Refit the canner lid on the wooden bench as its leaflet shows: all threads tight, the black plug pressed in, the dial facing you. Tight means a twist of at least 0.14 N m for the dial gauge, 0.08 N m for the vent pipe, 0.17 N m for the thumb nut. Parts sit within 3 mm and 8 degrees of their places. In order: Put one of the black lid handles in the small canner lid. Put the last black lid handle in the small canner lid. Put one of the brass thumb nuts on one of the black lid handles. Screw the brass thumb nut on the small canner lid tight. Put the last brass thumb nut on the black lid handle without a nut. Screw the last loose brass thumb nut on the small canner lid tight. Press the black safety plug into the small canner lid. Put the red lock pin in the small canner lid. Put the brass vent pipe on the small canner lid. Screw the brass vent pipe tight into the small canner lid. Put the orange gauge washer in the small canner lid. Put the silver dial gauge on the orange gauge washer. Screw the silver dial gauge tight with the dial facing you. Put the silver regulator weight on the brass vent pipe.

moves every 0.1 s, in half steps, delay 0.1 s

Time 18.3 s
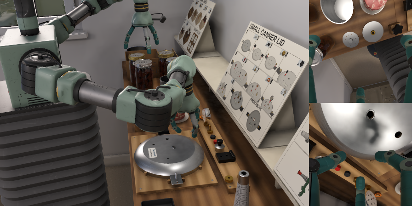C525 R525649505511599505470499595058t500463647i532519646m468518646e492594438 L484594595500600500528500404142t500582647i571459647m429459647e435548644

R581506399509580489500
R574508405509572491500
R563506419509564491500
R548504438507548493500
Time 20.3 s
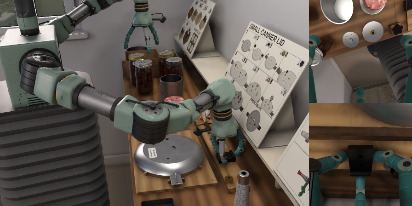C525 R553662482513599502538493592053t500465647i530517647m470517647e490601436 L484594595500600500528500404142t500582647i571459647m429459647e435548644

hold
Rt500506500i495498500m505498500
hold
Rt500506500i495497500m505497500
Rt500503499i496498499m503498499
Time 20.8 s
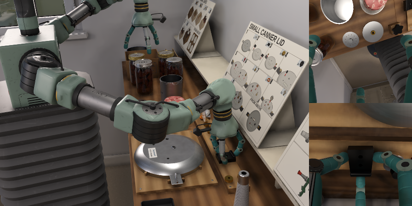C525 R553662482513599502538494592048t500469647i528516647m473516647e490601436 L484594595500600500528500404142t500582647i571459647m429459647e435548644

Rt500508497i490494496m510494496
Rt500513495i484490493m516490493
R494490501500500496500t500514494i482489492m517490492
R484480500501500492500t500514495i483489493m516491493
R468462498501500488500
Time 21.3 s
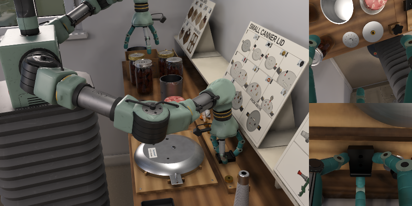C525 R553662482513599502538494592044t500470646i526516646m474515646e490601436 L484594595500600500528500404142t500582647i571459647m429459647e435548644

R449446494503500488500
R434440489497480492500m515491494
R430444482490444497500
R435460475480406500500
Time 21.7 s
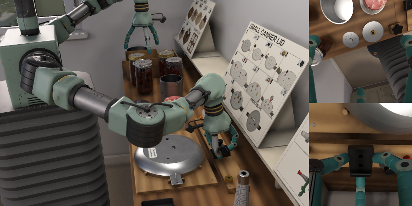C525 R547655481520598502536491593044t500470646i526516647m475515646e486599429 L484594595500600500528500404142t500582647i571459647m429459647e435548644

R444474470474378503500
R455484471472366505500
R461488470471360507500
R462490470473360507500
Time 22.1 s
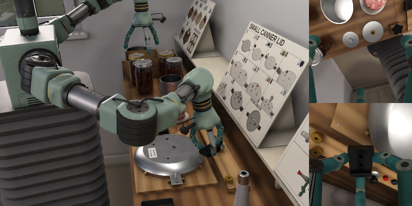C525 R537650477518598501478503598044t500470646i526516647m475515646e483593421 L484594595500600500528500404142t500582647i571459647m429459647e435548644

R464490470473358507500
R462490470475358509500
R462490470475358509500
R462490470477358511500
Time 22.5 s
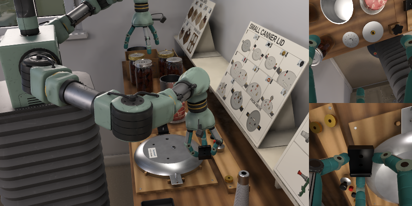C525 R532649472514599499416513552044t500470646i526516647m475515646e480587417 L484594595500600500528500404142t500582647i571459647m429459647e435548644

R464490470479358510500i484488492m515492494
R464490470479358512500
R464490470481358512500
R462490470481358514500e486468485 Le504500498
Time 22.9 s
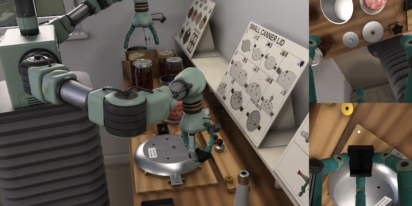C525 R526648467511599496404509475044t500470646i526515646m475515646e477582413 L484594595500600500528500404142t500582647i571459647m429459647e435548644

R462490470483358514500
R463490472484356516500
R462490470484356516500
R462490470486356518500
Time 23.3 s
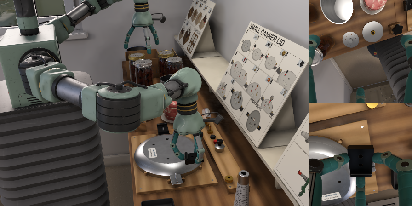C525 R521647462507599493451498413044t500470646i526515646m475515646e474577410 L484594595500600500528500404142t500582647i571459647m429459647e435548644

R462490470486358520500
R462490470488358519500
R465490472490360519500
R467492473492368519500
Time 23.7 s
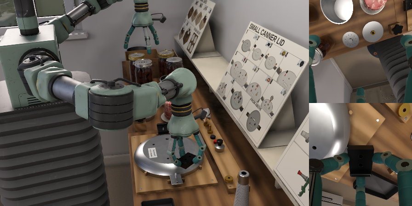C525 R515646456504599490529489405044t500470646i526515646m475515646e471575407 L484594595500600500528500404142t500582647i571459647m429459647e435548644

R469496475492382519500
R474502481494406515500
R481510488495434511500
R489514493497462506500
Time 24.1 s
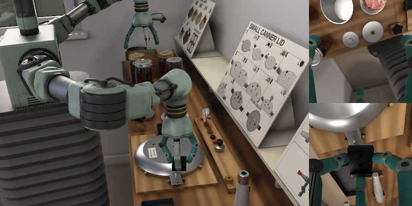C525 R510645452502599487583492445044t500470646i526515646m475515646e467573404 L484594595500600500528500404142t500582647i571459647m429459647e435548644

R494510499498482504500
hold
R498498502500498500500
hold
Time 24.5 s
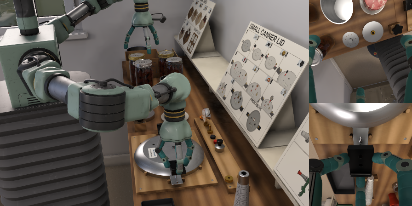C525 R509648451501599487592494461044t500470646i526515646m475515646e467573404 L484594595500600500528500404142t500582647i571459647m429459647e435548644

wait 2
R496500502502500500500i484487493
R496504504
R496508504504502500500
R497510506
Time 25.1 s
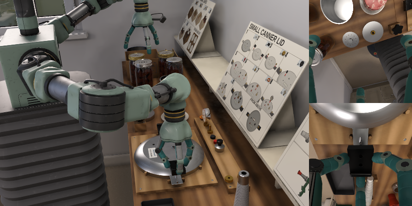C525 R509648451501599487592494461044t500470646i527515646m475515646e467574403 L484594595500600500528500404142t500582647i571459647m429459647e435548644

R497512506504502502500
R495512507
R497510506502502502500
R496510504
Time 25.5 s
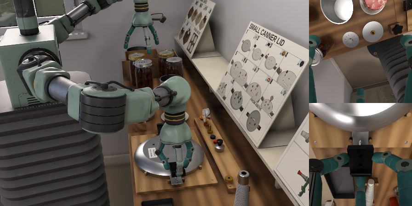C525 R509650452500599489591495460044t500470646i527515646m475515646e467575404 L484594595500600500528500404142t500582647i571459647m429459647e435548644

R498510502
R496512500e507498505
R496512500m513492495
R496512502
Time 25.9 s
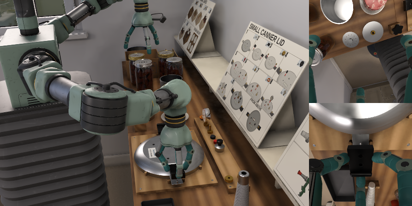C525 R509653452500599490591496459044t500470646i527515646m475515646e468575404 L484594595500600500528500404142t500582647i571459647m429459647e435548644

R498510502
R498512500
R498510500
R498512500
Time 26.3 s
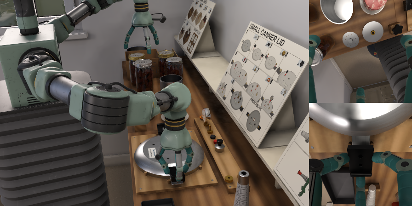C525 R509655453500599490591496459044t500470646i527515646m475515646e468575404 L484594595500600500528500404142t500582647i571459647m429459647e435547644

R496510502
R496512502
R496510502
R498512500
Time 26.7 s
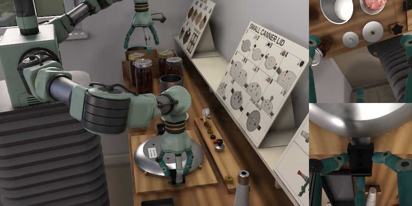C525 R508657452500599490591496459044t500470646i527515646m475515646e469576405 L484594595500600500528500404142t500582647i571459647m429459647e435547644

R498510500
R498512500
hold
hold
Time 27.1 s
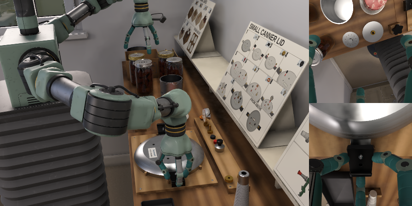C525 R508660452500599490591496459044t500470646i527515646m475515646e469577405 L484594595500600500528500404142t500582647i571459647m429459647e435547644

hold
R496498502
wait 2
R498496502t500509497i488492495m508495497
R498494502t500502499i497498499m502499499
R498492502t500499500i501500500m499500500
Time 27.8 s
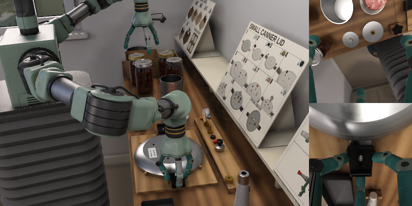C525 R508661452500599490591496459044t500470646i527515646m475515646e469578405 L484594595500600500528500404142t500582647i571459647m429459647e435547644

R498490500t500498500i502501500m498501500
R496478500t500497500i503501500m498502500
R498466500500504500500t500496500i504502500m496503500
R502450502502522498500t500496500m496502500
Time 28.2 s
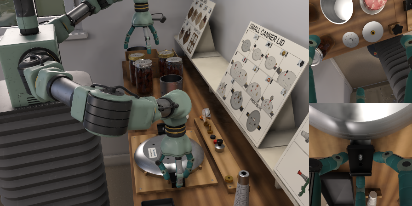C525 R509660452500599490591496459050t500467647i529517647m473516646e469577405 L484594595500600500528500404142t500582647i571459647m429459647e435547644

R506446503504544496500
R511450505503566494500m498501501
R513462505503578494500
R515472504503584494500
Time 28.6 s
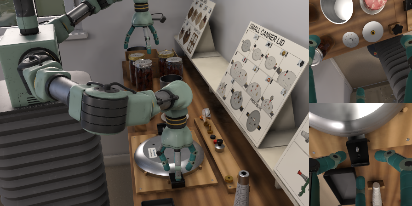C525 R510652453500600491582495443057t500463647i532518647m469518646e468575404 L484594595500600500528500404142t500582647i571459647m429459647e435547644

R515480504505584493500
R515482506505584493500
R515482506505584493500
R515482504504586496500
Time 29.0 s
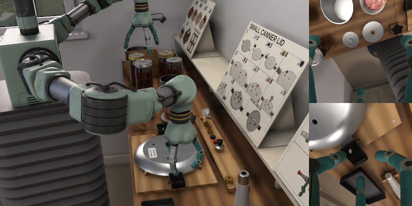C525 R512649454500600494547495412058t500463647i532518647m468519647e468576404 L484594595500600500528500404142t500582647i571459647m429459647e435547644

R515480504504586496500
R515480504504586498500
R515480506506584497500e509494509
R513482507506582497500e507496505
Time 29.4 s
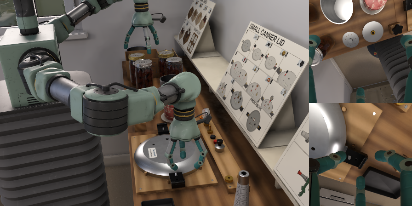C525 R515646454500600496500496400058t500463647i532518647m468519647e468576404 L484594595500600500528500404142t500582647i571459647m429459647e435547644

R513482505504580498500
R511484505504568498500
R506488503502552500500
R502492504502530500500
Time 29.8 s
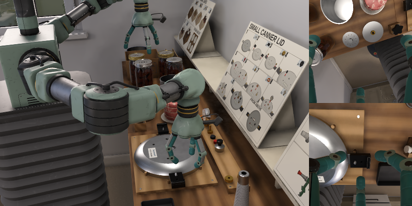C525 R518644455500600499457499410058t500463647i532518647m468519647e469576405 L484594595500600500528500404142t500582647i571459647m429459647e435547644

R500494502
hold
hold
hold
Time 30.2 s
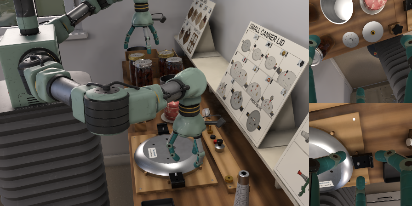C525 R519643455500600500445500416058t500463647i532518647m468519647e469576405 L484594595500600500528500404142t500582647i571459647m429459647e435548644

Rt500498501i502501501m498501501
Rt500487503i511507503m488506503
Rt500470503i524514503m475514503
Rt500462500i529517500m467519499
Rt500470497i528516497m472516497
Rm483510496
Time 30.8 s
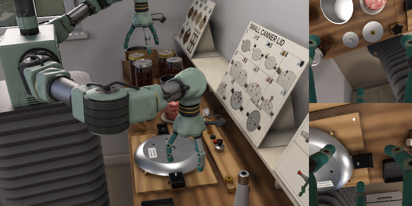C525 R519643455500600500445500416110t500435650i553530650m446531650e469576405 L484594595500600500528500404142t500582647i571459647m429459647e435548644

Rt500493498
Ri503502499
hold
R500498502500508500500t500511500i494497500m506496500
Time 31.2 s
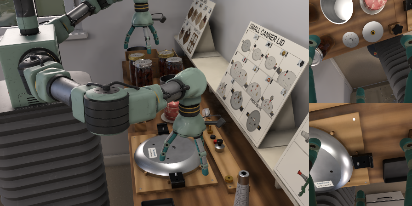C525 R518643455500600500445500416142t500418647i570540647m429541647e469576405 L484594595500600500528500404142t500582647i571459647m429459647e435548644

R508502501500520500500t500513500i490494500m510494500
R518506500500540498500t500511500i491495500m510494500
R528512499500560498500t500507499i491495499m509495499
R536514498500574498500t500506499i491495499m509495499
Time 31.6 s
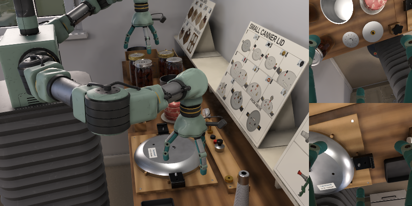C525 R520644455500600500438500421125t500430647i562535647m439535647e470576406 L484594595500600500528500404142t500582647i571459647m429459647e435548644

R540516498500582498500t500505500i491495500m510494500
R542516497500586498500t500506500i490494500m511494500
R542516497500586498500t500507500i490494500m511494500
R542518497502586498500t500508500i490494500m510494500
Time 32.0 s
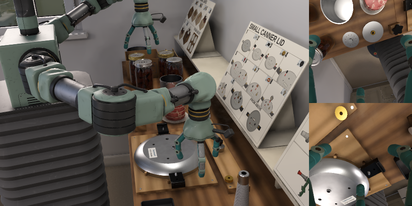C525 R526647455500600500411500455104t500437647i551529647m450529647e473579408 L484594595500600500528500404142t500582647i571459647m429459647e435548644

R542518497502586498500t500508500i490494499m510494497
R542518497502586498500t500508500i490494495m510494493
R542516497502586498500t500508500i490494491m510494490
R542518497502586498500t500508500i488494487m511494489
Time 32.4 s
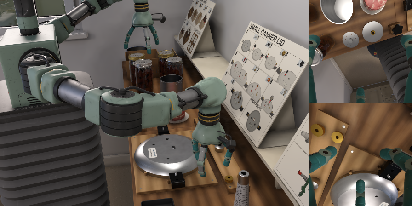C525 R534650454501600501400501502077t500447647i538522645m463521644e476582412 L484594595500600500528500404142t500582647i571459647m429459647e435548644

R542516497502588498500t500512494i490494491m510494493
R542518497502586498500t500512491i491495495m508495496
R540516498502586498500t500511488i497498498m502499498e530514535
R536516498502576498500t500511491i496498499m503498499
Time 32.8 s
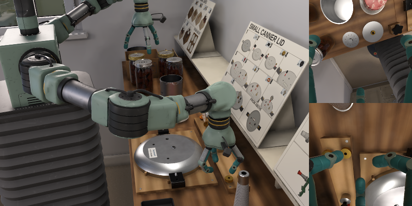C525 R541653453502600501413501549049t500461642i525514633m475514633e480585416 L484594595500600500528500404142t500582647i571459647m429459647e435548644

R530510499502564498500t500509495m502499500
R520506498500544498500t500507498i498499500
Rt500496503i497498499m503499499
R502500500500510500500t500493502i500500501m501500500
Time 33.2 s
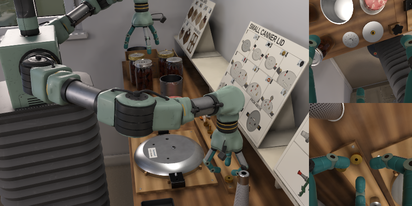C525 R547656453503600501437501578036t500473633i522513632m478513633e483586420 L484594595500600500528500404142t500582647i571459647m429459647e435548644

Rt500499499i501500500
Rt500500498i499499499m501499499
R496496502t500505497i494497497m506497497
Rt500503499i500501500m499500500
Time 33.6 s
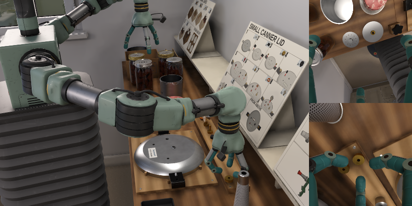C525 R547657453503600501441501581037t500469633i521512632m479512632e483587420 L484594595500600500528500404142t500582647i571459647m429459647e435548644

R496498502i502501501
R498502500t500503501
R500506500t500503500
R500510502
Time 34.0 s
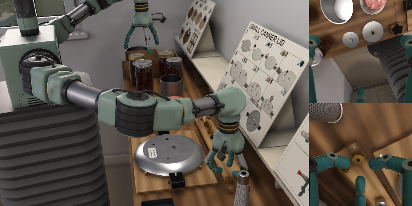C525 R547657453503600501441501581035t500473633i521512632m479512632e483587420 L484594595500600500528500404142t500582647i571459647m429459647e435548644

R500510502t500501500
R500512502
R500510502498500498500
R500512502
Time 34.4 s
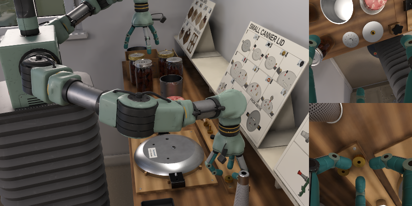C525 R548659453503600501441501581034t500475633i521512632m479512632e483588421 L484594595500600500528500404142t500582647i571459647m429459647e435548644

R500510502
R498512500
R498512500
R498512500
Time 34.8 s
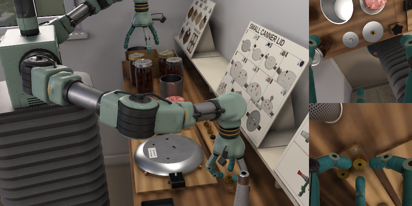C525 R548661453503600500441502581034t500475633i521512632m478512632e484589422 L484594595500600500528500404142t500582647i571459647m429459647e435548644

R498510502
R498510502500498500500
R498512502
R498512502
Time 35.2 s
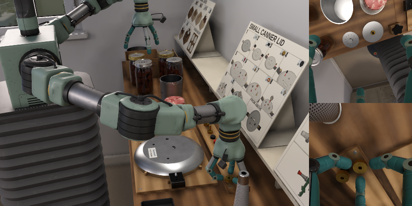C525 R549664453503600500441502581034t500475633i521512632m478512632e484590422 L484594595500600500528500404142t500582647i571459647m429459647e435548644

R498512502
R498510502
R498510500
hold
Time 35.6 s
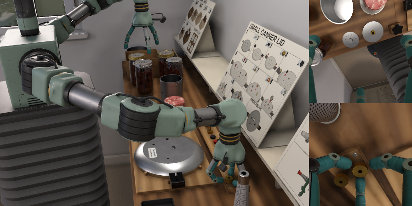C525 R549666453503600500440502580034t500475633i521512632m478512632e484592423 L484594595500600500528500404142t500582647i571459647m429459647e435548644

hold
R496496500m500500501
hold
hold
